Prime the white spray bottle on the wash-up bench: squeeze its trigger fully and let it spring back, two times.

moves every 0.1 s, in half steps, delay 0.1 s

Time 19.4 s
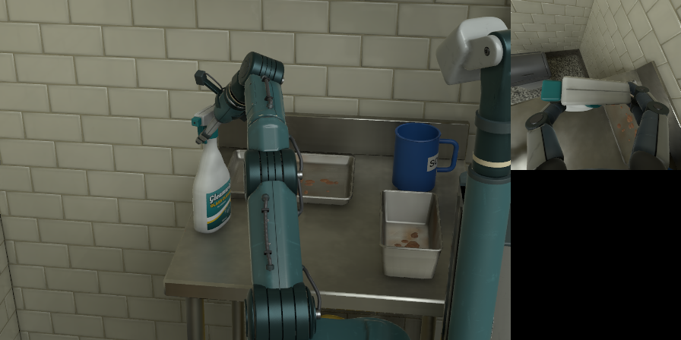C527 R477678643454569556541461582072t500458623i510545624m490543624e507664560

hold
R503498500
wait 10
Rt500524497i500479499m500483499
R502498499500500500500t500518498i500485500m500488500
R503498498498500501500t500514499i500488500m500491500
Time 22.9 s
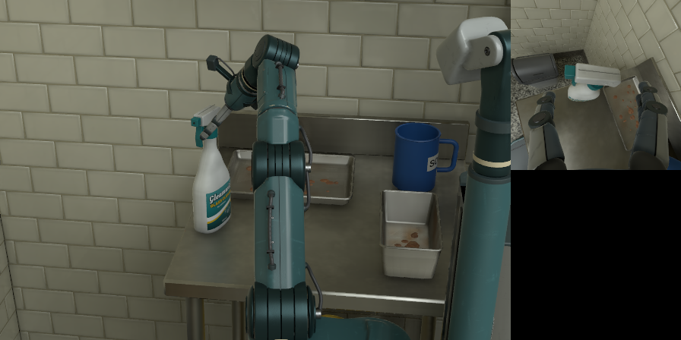C527 R484667635452570553542466584106t500437622i510562623m490562623e511659556

R523468477
R516478484
R510486490
hold
hold
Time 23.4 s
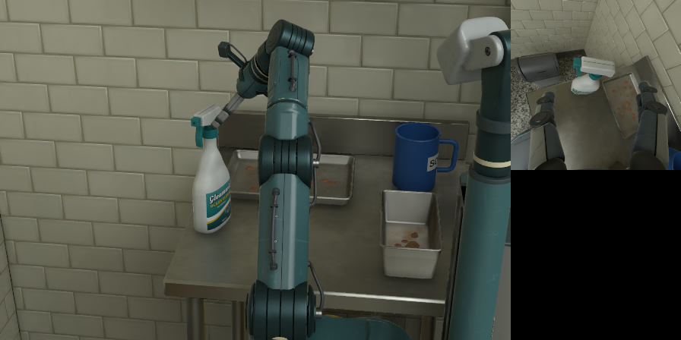C527 R489660629452570552542466584106t500436622i510562623m490563624e514655554

hold
hold
hold
hold
hold
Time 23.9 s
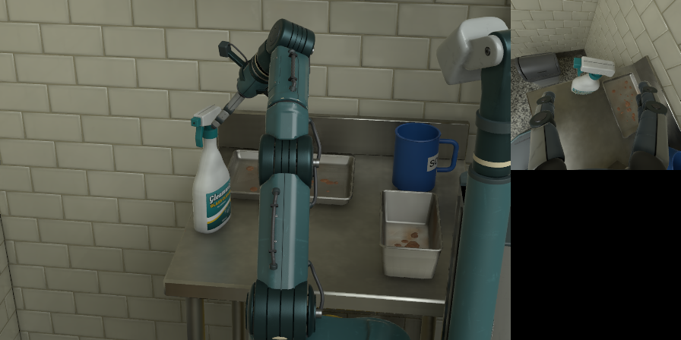C527 R489660629452570552542466584106t500436622i510562623m490563624e514655554

hold
hold
hold
hold
hold
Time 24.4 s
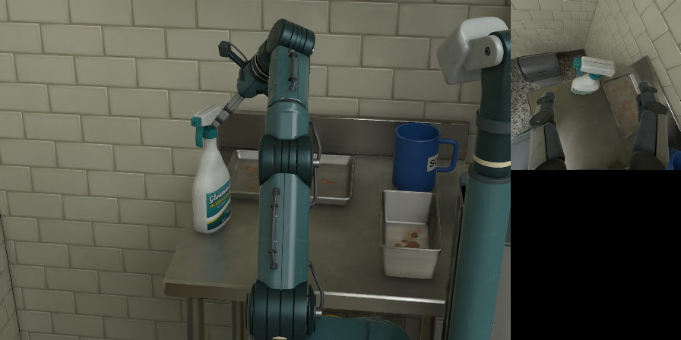C527 R489660629452570552542466584106t500436622i510562623m490563624e514655554

done
